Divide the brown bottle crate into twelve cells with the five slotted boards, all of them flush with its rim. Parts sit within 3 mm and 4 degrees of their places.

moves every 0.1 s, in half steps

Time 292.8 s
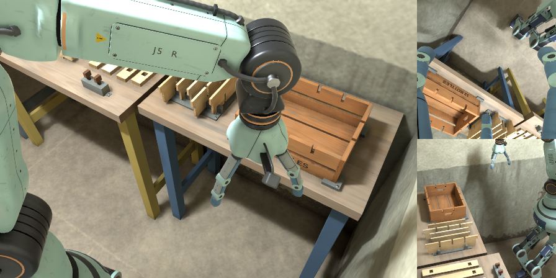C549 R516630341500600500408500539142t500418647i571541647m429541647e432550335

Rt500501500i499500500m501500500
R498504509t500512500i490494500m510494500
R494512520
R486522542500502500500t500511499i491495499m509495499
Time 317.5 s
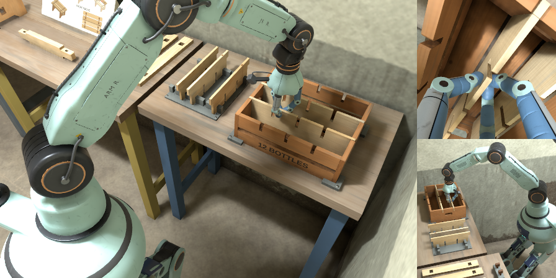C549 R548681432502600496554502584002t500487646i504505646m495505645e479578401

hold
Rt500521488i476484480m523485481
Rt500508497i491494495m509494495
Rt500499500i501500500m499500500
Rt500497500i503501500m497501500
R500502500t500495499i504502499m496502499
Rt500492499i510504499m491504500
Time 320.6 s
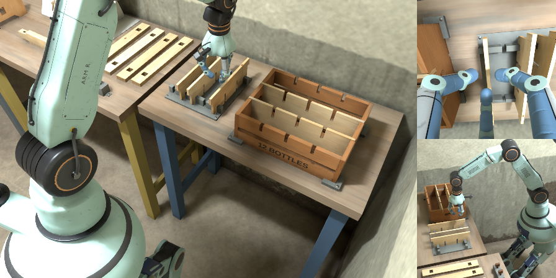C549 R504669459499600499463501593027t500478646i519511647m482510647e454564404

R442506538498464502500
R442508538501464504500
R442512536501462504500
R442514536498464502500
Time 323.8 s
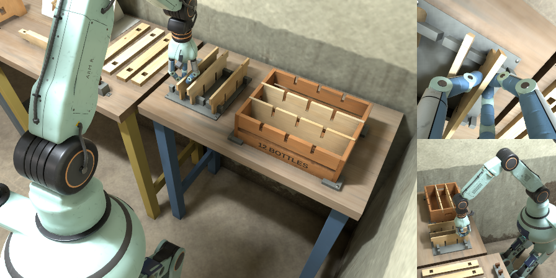C549 R477686476497600496417500555003t500486646i507505644m496505646e448571417

Rt500528482m528481472
Rt500527483i472483475m529481472
R500492500502500498500
R500480498505500495500
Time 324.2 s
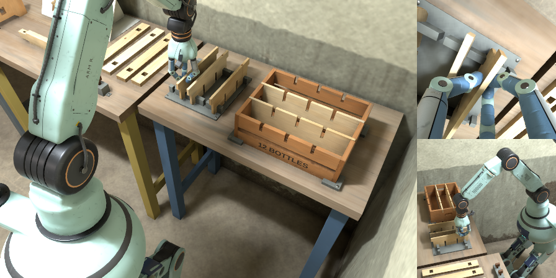C549 R477685476498600497417500555002t500487646i506505644m496505645e448571417

R498462498508500490500
R498440500510500490500
R498418500505500493500
R502402498
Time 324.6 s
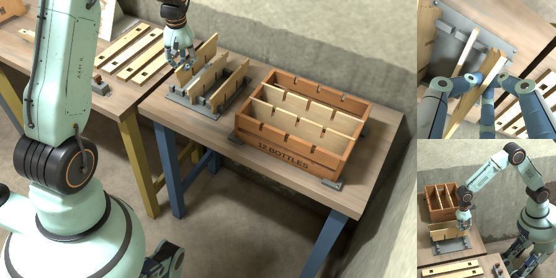C549 R477671476504600502417503555002t500487646i506505644m496505645e443564410

R513400491
R527406480
R547436462
R570468443
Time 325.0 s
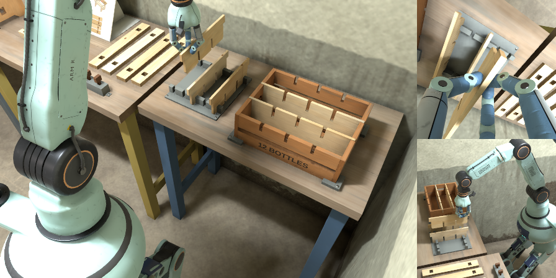C549 R484654470504600502417503555002t500487646i506505644m496505645e441558401

R581490435500500500500
R583496434
R582500432
R582502432
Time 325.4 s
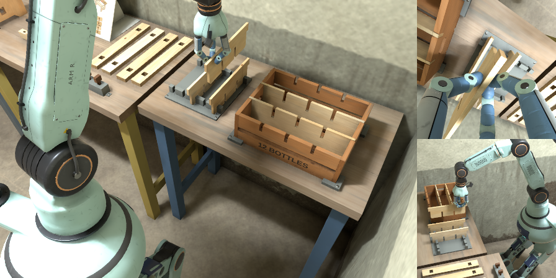C549 R502653456504600502417502555002t500487646i506505644m496505645e446557396

R582500432
R580500433
R580500433
R582500432
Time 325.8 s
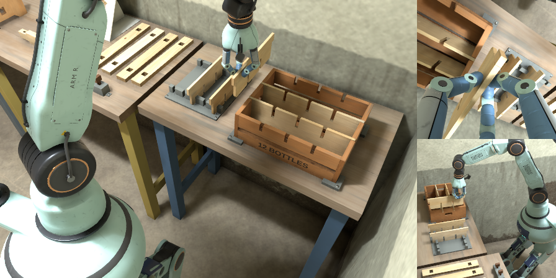C549 R520653441503600502417502555002t500487646i506505644m496505645e452558393

R581500435
R575500438
R561506449
R547510460
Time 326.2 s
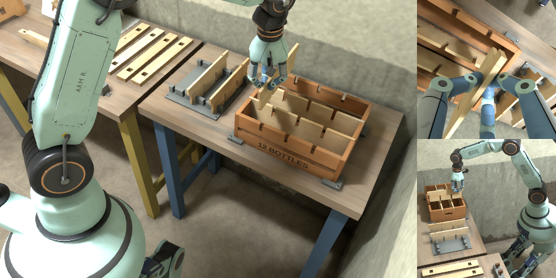C549 R534654430503600502417502555002t500487646i506505644m496505645e460561392

R526514478
R509516492500500498500
R500512500
hold
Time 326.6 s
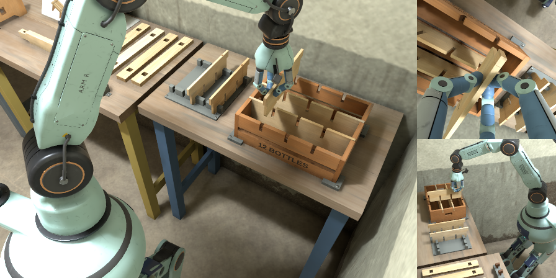C549 R538657427504600502417502555002t500487646i506505644m496505645e463562392

hold
hold
R500508502498500502500
R500520502499502504500
R500522500
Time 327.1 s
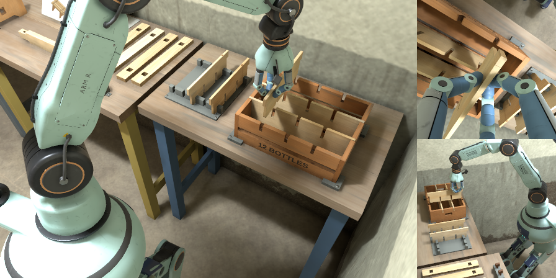C549 R538659427502600501417502555002t500487646i506505644m496505645e464563392

R500520500
R500518500
R500520500
R500524500498500500500
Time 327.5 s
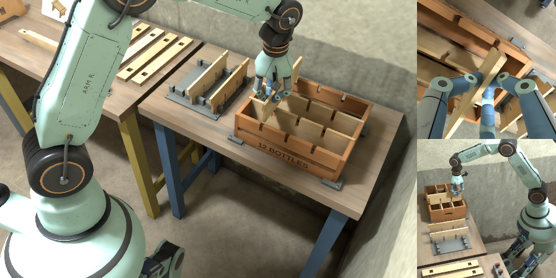C549 R538663427502600501417501556002t500487646i506505644m496505645e465564393

R500528500
R500530500
R500528500
R500522500
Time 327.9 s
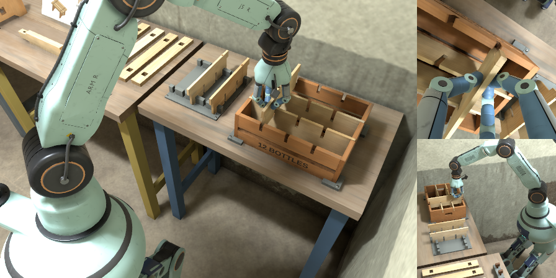C549 R538670427502600500417501556002t500487646i506505644m496505645e468566395

R500516502500500500500
R500514502
R500512500
R500514500
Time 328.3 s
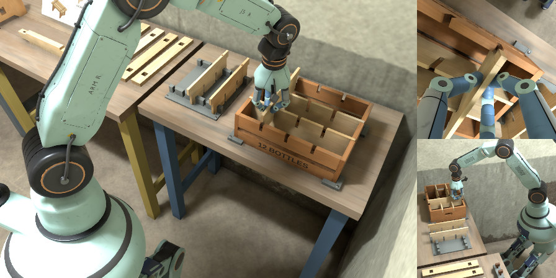C549 R538673427501600500417501556002t500487646i506505644m496505645e469568395

R500518500
R500520498502500500500
R498524498
R500526498502500498500
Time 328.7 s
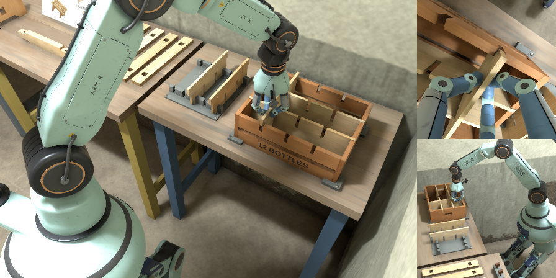C549 R538677427502600501417501556002t500487646i506505644m496504645e470569396

R498524498502500498500
R498518500
R500514500
Ri473483476
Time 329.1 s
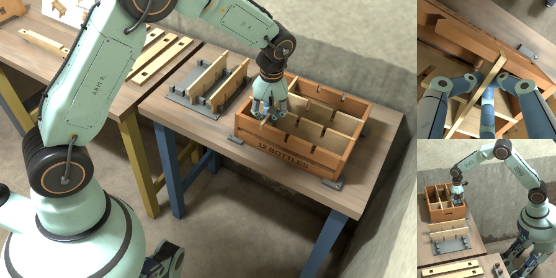C549 R538682427503600501417501556002t500487646i506505644m496504645e471570397

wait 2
Rt500514493i485491490m516489488
R500500500t500499500i499500500m501500500
Rt500498500i502501500m498501500
Rt500497500i503502500m497502500
Ri502501499m498501499
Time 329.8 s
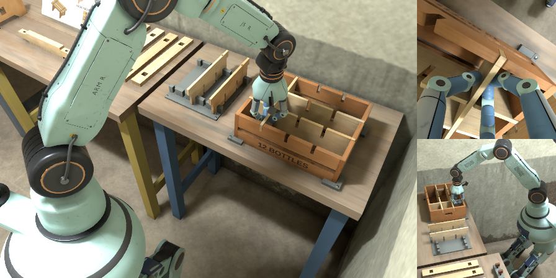C549 R538682427503600501417502556008t500484646i508506644m494506646e471570397

R500500500
R500496500
R500484500t500502499
R498468502t500497500i505503501m493504501
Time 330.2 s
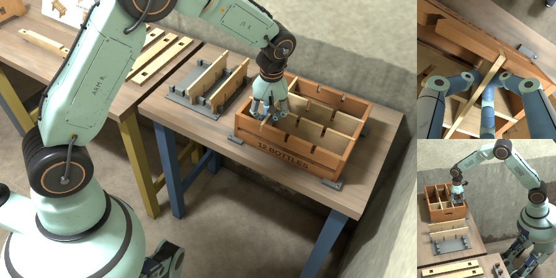C549 R538681427503600501417501556010t500483646i509507644m493507645e471569396

R488446511t500496500i507503502m490504501
R472436522i508503502
R448454543498500502500i506502502m494502501
R429482561
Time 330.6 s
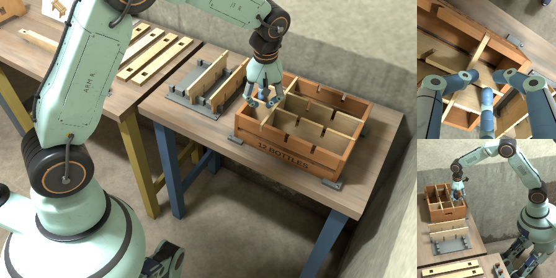C549 R531669432502600501417502556024t500479646i516510646m483510646e464564396

R422498569497500505500
R422500569m499500500
R422502567498500502500m499500500
R422502567498498502500t500499501
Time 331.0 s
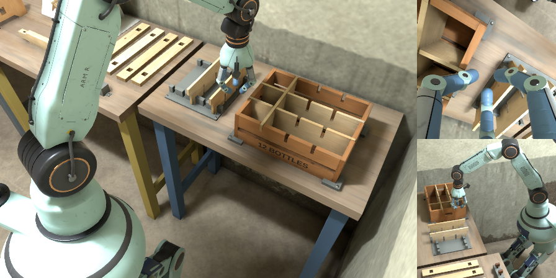C549 R514669447501600499417501556026t500479646i518510646m482511647e456563400

R422506567499498504500
R422512567499500504500
R425520564497500505500
R430524559
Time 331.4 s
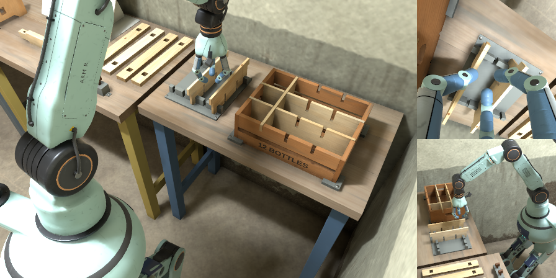C549 R497672461499600496417501555027t500478647i518510646m482511647e452564406

R441522551
R453518540500500502500
R471512526
R483508516500500502500
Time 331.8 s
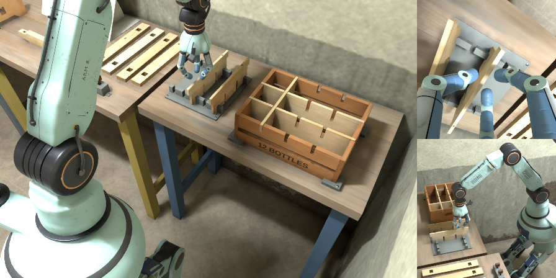C549 R487675469498600496417501555027t500478647i518510646m482511647e449566410

R491504506
hold
hold
hold
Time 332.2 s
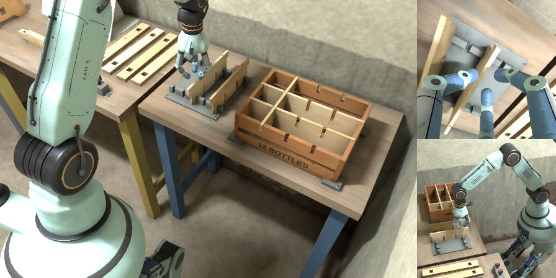C549 R485676470497600496417500555027t500478647i518510646m482511647e449567411

R500510502
R500520502
R500528500
R500530500t500506500i496498500m504497500
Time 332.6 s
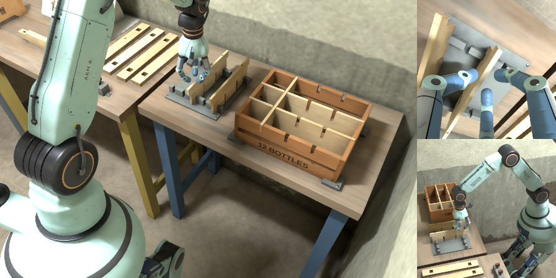C549 R485681471497600496417500555026t500478647i518510646m482511647e450568413

R500530500
R500528500t500506500i496498500m504497500
R500520500t500506500i496497500m505497500
R500512500t500506500i496497500m505497500
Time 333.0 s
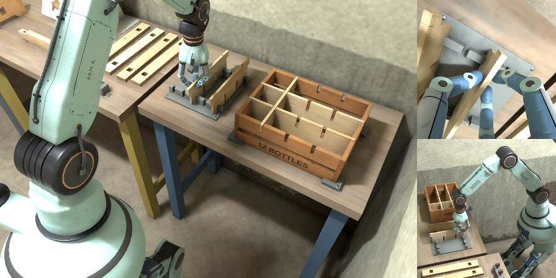C549 R485686471497600496417500555014t500486647i513508647m487508647e451570415

R500506500t500504500i496497500m505497500
Rt500500499i495497500m500500499
R500502500m499500499
Ri495496499
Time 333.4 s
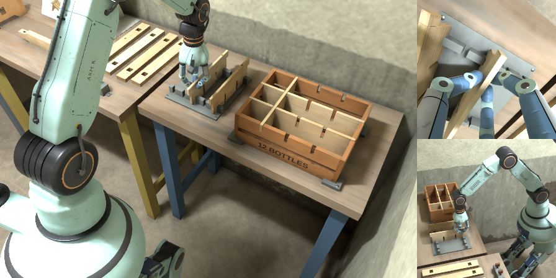C549 R485686471497600496417500555011t500485647i509507647m488508646e452571415

Rt500508497i494495496m507495497
Rt500519491i482488487m520488488
Rt500528483i472482475m530482476
Rt500529481i472480473m528481475
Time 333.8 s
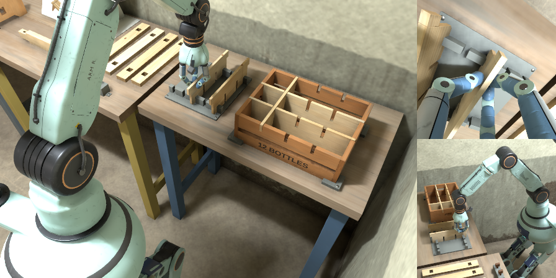C549 R485687471497600496417500555002t500488646i505506645m495506644e452571415

Rm525481476
Rm527482475
R498498500
R498490500502500498500i474480474
R500480500505500497500
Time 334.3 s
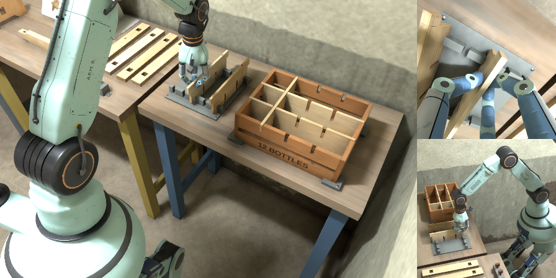C549 R485685471498600497417501555002t500488646i505506645m495506644e451570415

R500460498509500494500i472481473
R500438498509500492500
R498418500507500494500
R502404500
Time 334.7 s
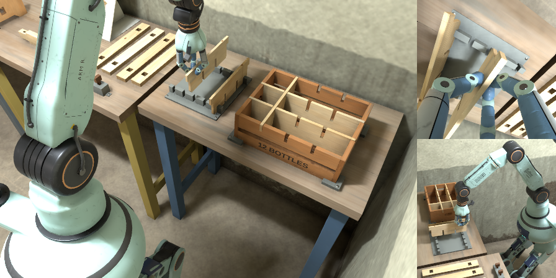C549 R485671471503600503417501555002t500488646i505506645m495506644e446563407

R513402491
R525408481
R547438462
R569468445
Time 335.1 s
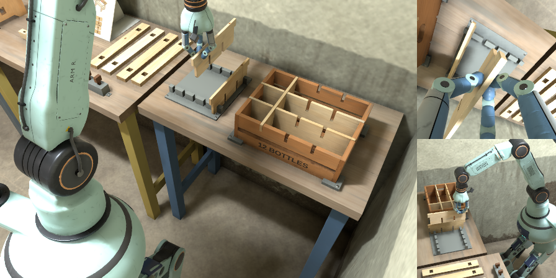C549 R493654464502600503417500555002t500488646i505506645m495506644e444558399

R579490437
R581498435
R581500435
R581500435
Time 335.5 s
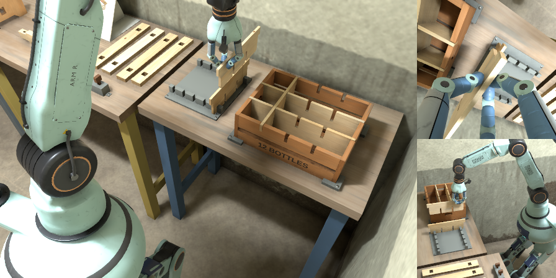C549 R508653452502600503417500555002t500488646i505506645m495506644e449558396

R581500435
R581500435
R581500435
R579500435
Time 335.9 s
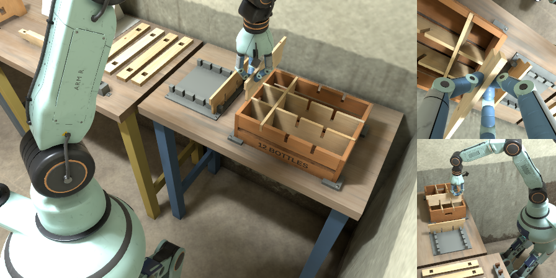C549 R529653436502600503417500555002t500488646i505506645m495506644e457560393

R579500435
R579500437
R577500437
R574500440
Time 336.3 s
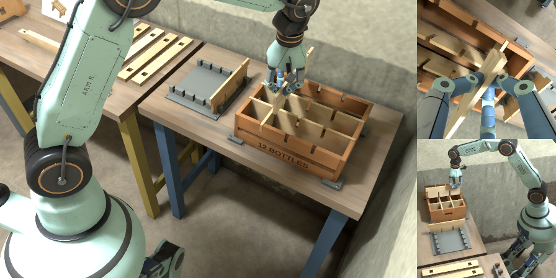C549 R546653423502600503417500555002t500488646i505506645m495506644e467564391

R560506451
R544512465
R525516481
R509516492
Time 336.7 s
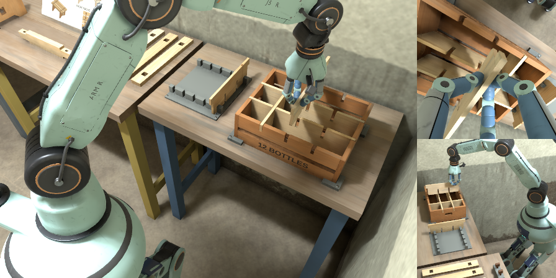C549 R554656416502600503417500555002t500488646i505506645m495506644e474568389

hold
R500502500
hold
hold
R498508502496500501500
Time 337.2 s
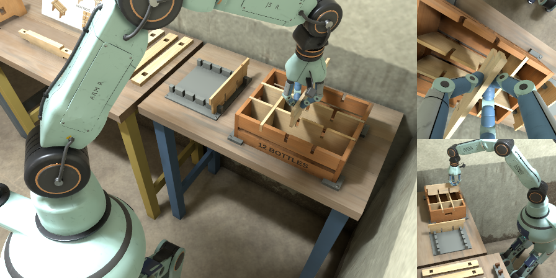C549 R554657416502600503417500555002t500488646i505506645m495506644e474568389

R498516502494500501500
R498520502
R500518500
R500518500
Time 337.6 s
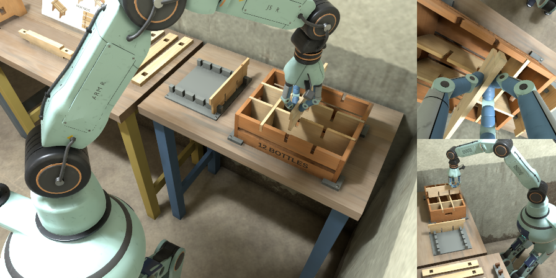C549 R554661416501600500417501555002t500488646i505506645m495506644e475570390

R500520500
R500524500
R500528500
R500530500500500500500
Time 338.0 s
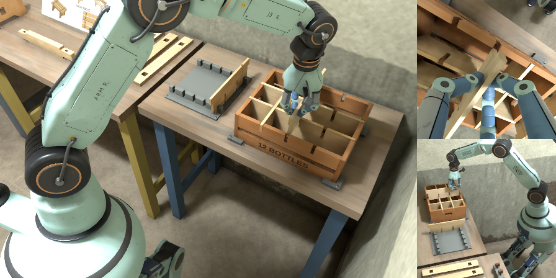C549 R554665416501600500417501555002t500488646i505506645m495506644e477571391

R500528500498500500500
R500524500
R500518502
R498514500
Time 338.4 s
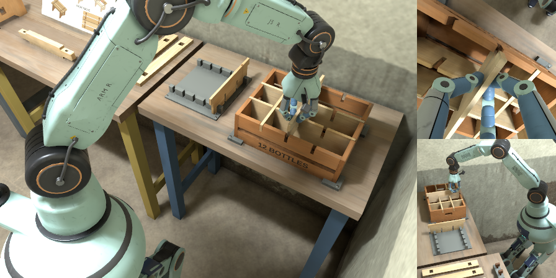C549 R554671416501600499417502555002t500488646i505506645m495506644e478573392

R498512500
R500514500
R500516500
R500522498502500500500
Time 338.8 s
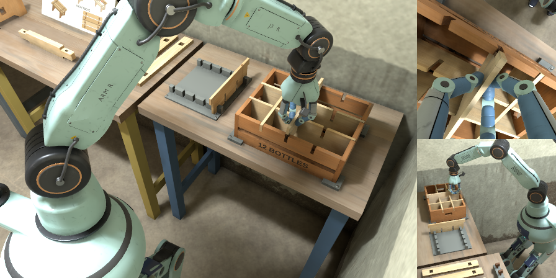C549 R554675416501600499417501555002t500488646i505506645m495506644e479574392

R500524498
R500524498504500497500
R498524498
R498518498
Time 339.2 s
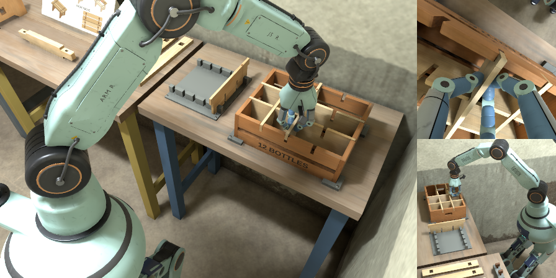C549 R554680416502600501417501555002t500488646i505506645m495506644e480575393

R500512500i472481473
R500508500
hold
hold
Rt500522487i478485481m521486483
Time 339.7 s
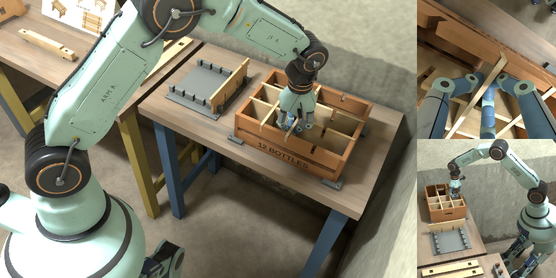C549 R554682416502600501417501555002t500488646i505506645m495506644e481576393

Rt500508496i492494495m508495495
R500498500t500499500i501500500m499500500
Rt500497500i503501500m497501500
R500500500t500496500i503502500m497502500
